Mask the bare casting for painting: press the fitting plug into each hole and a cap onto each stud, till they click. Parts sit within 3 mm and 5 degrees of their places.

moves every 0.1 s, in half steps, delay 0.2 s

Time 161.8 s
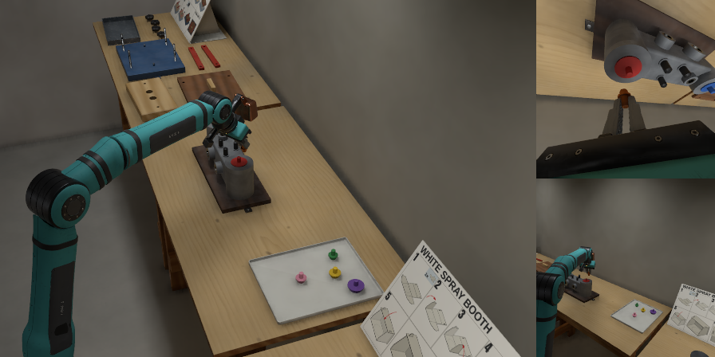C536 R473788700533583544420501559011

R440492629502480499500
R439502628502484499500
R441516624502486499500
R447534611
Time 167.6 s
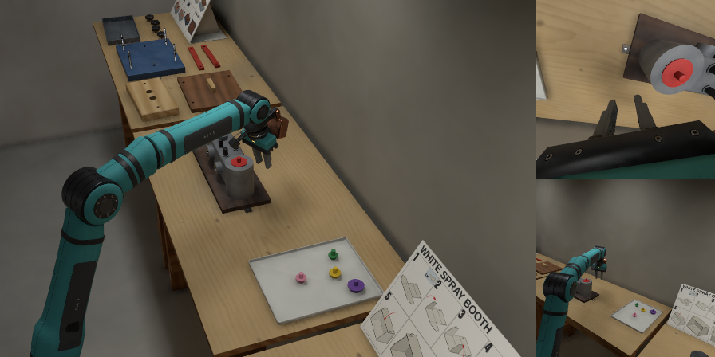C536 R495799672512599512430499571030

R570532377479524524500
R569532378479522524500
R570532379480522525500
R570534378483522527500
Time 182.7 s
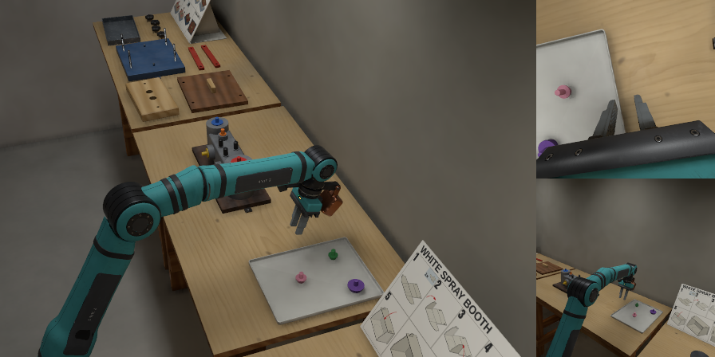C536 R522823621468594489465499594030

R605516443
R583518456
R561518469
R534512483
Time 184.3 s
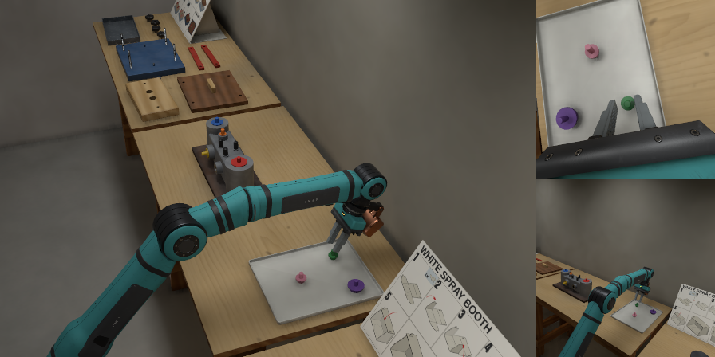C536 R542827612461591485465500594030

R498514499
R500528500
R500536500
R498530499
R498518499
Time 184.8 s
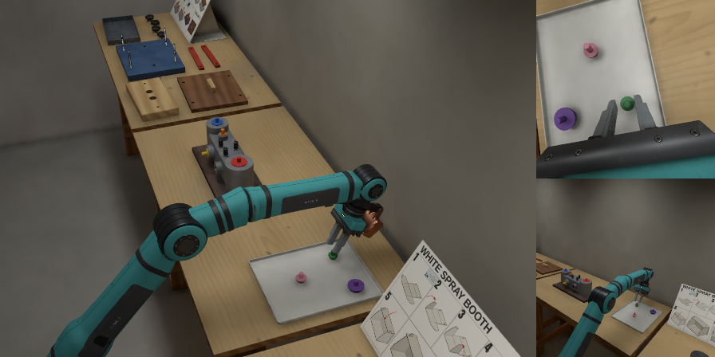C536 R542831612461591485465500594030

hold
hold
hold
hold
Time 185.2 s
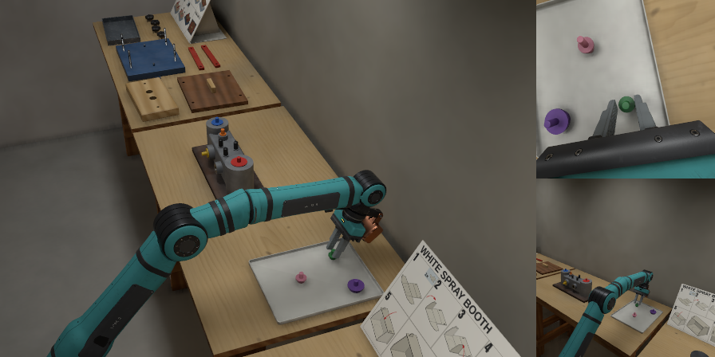C536 R542834612461591485465500594030

R498498499500500500470
hold
hold
hold
hold
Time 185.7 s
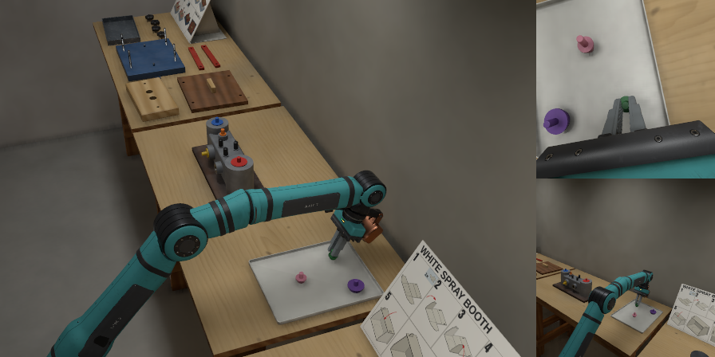C536 R542834612461591485465500594011

hold
R496476500
R491456501
R469434510502500494500
R440428518504500489500
R410432530508500479500
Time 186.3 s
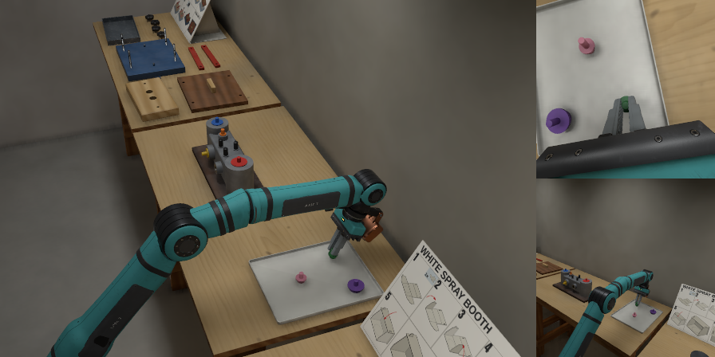C536 R541829612461591485465500594011

R391444540511500472500
R382456552513500466500
R380468558514500463500
R381474562517500460500
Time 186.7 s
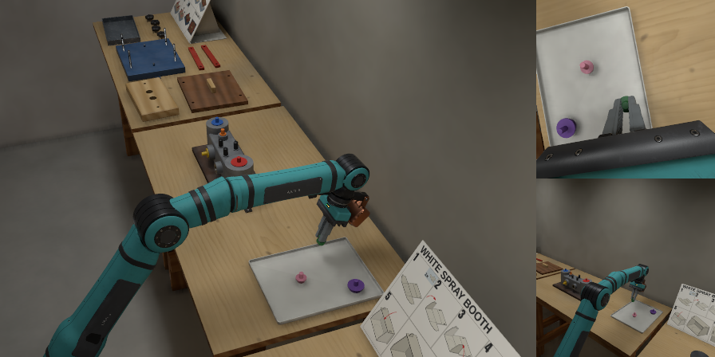C536 R528820617471595489465500594011

R380480564518500458500
R380482568519502456500
R381486573517502455500
R384490576518502453500
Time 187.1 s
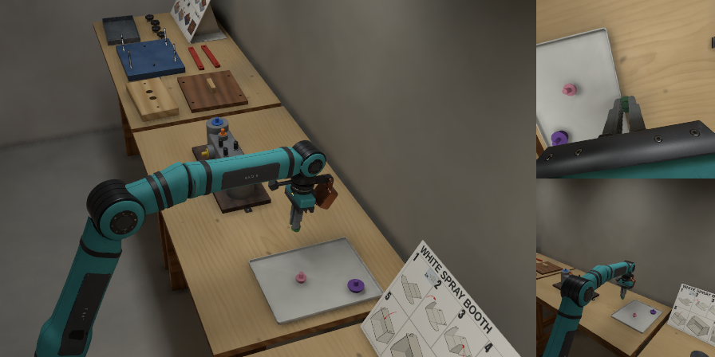C536 R507816628496600498465500594011

R386492579519500454500
R390496581519500454500
R391496584519500454500
R394500587519500454500
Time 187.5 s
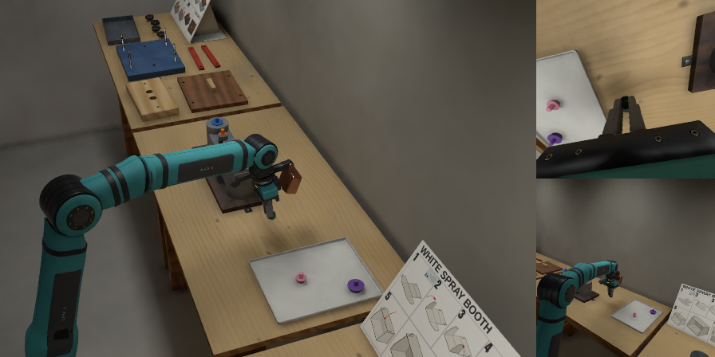C536 R491816639518598506466501594011

R395500590520500452500
R397502592519500452500
R398504595519500454500
R401506600518500455500
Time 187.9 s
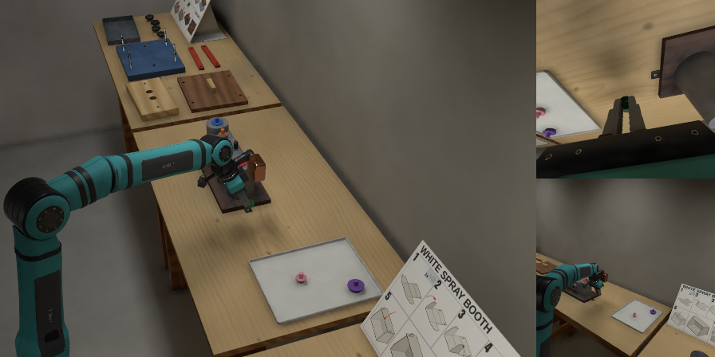C536 R472816655546587516467501594011

R404508604518500455500
R407510607518500455500
R411512609517500457500
R418512613517498457500
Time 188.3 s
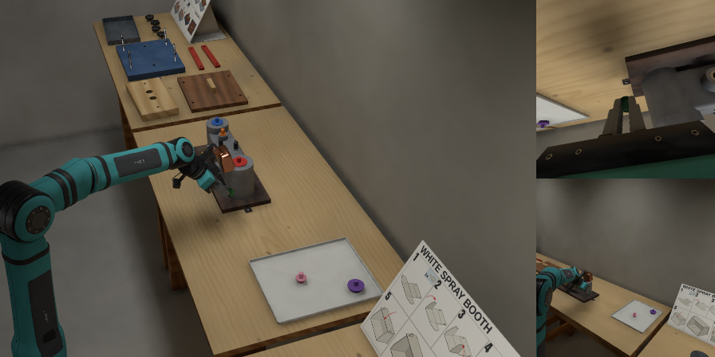C536 R457818671567571523467501594011

R426512616516498459500
R442514620515498463500
R460514613513500469500
R486512593509500475500
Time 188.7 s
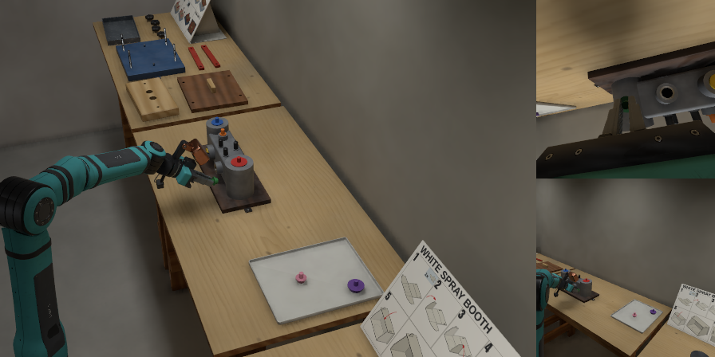C536 R444820690581552528467500594011

R507506564
R513500534503500492500
hold
R503496503
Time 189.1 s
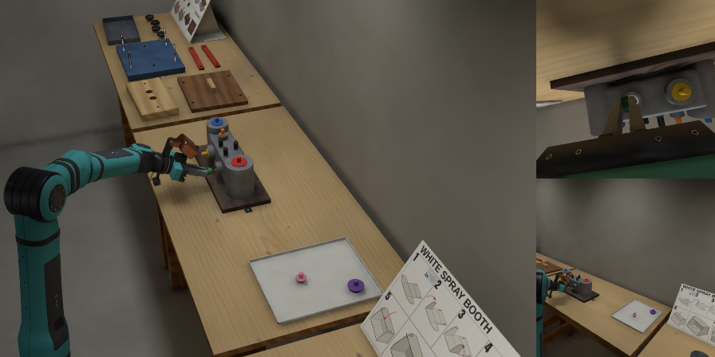C536 R443822703586542530467500594011

hold
hold
hold
hold
R501496496
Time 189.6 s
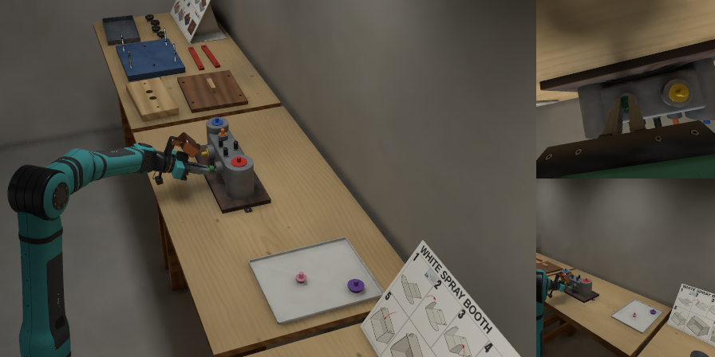C536 R444822703586542530467500594011

hold
hold
R499496496
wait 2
R503496499
R508498501
R514498503
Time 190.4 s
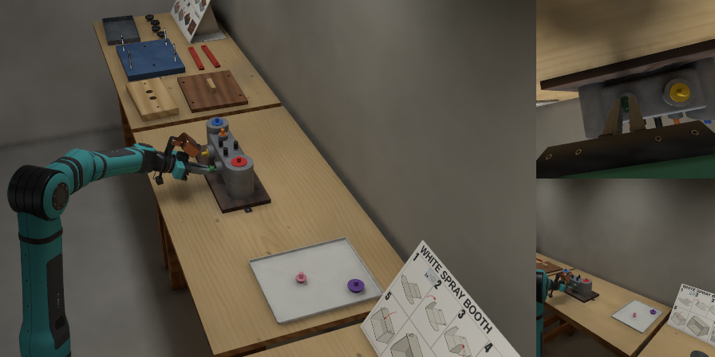C536 R444822703586542530467500594011

R518498504
R520496505
R521496505
R518496504
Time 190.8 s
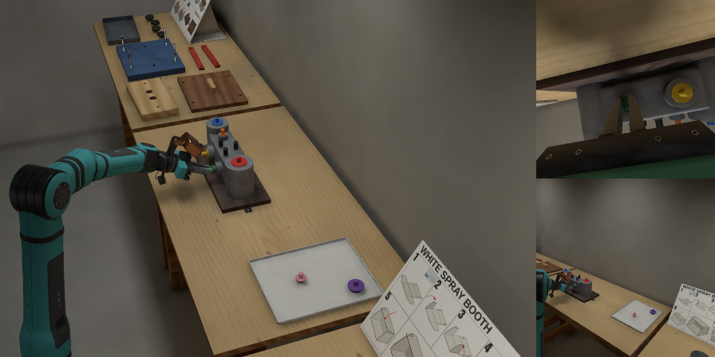C536 R447822704586542530467500594011

R513496500
hold
hold
R503496499
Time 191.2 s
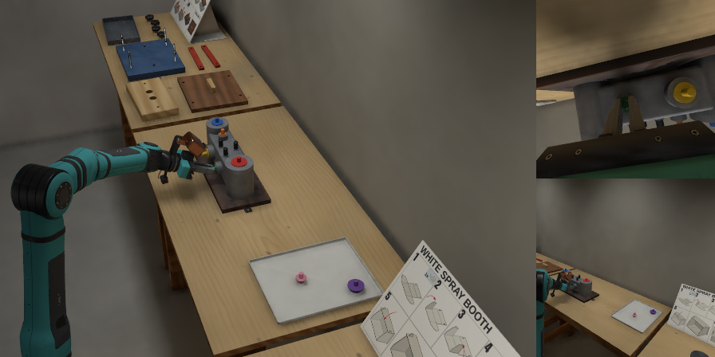C536 R448822705586542530467500594011

R497496497
R495496496
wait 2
R498496495500500500519
hold
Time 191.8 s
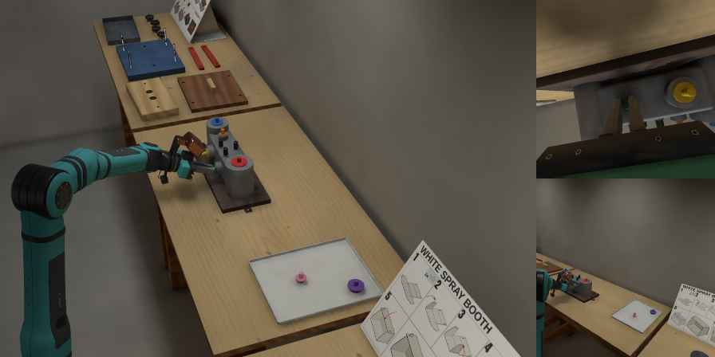C536 R448822705586542530467500594011

hold
hold
hold
hold
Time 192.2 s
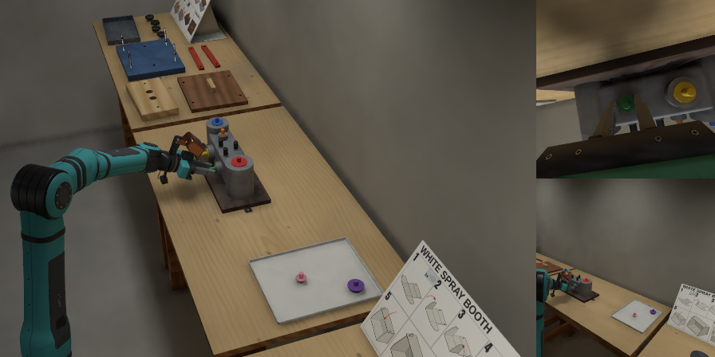C536 R448822704586542530467500594030

R482492491
R463486485501500503500
R442470478497500514500
R435452475491500526500
R444432478487500538500
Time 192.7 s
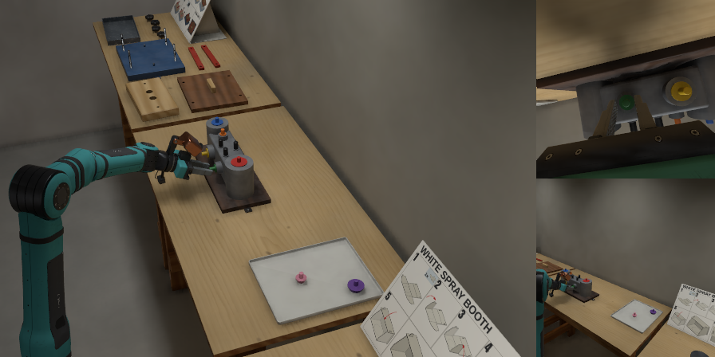C536 R443820703585544530467500594030

R457416483485500543500
R472406490484500545500
R479402493484500545500
R485400495484500545500
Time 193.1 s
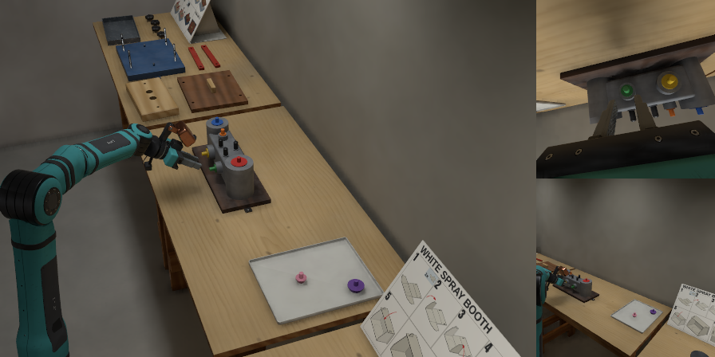C536 R436809700574563525467500595030

R489404496488498542500
R492414497491498531500
R497430497493500519500
R497454497497500508500
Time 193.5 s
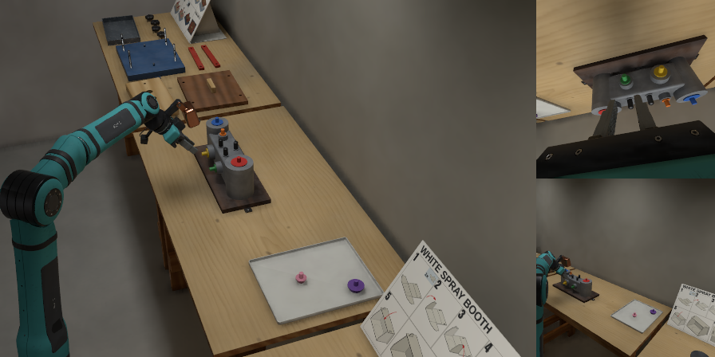C536 R434794700557580520467500594030

hold
hold
hold
hold
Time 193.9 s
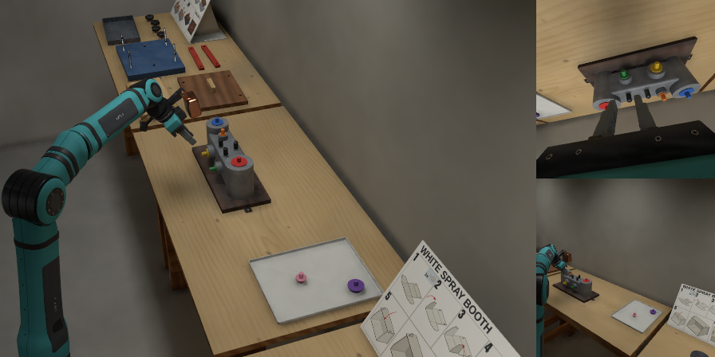C536 R434789699554582519467500594030

hold
hold
hold
hold
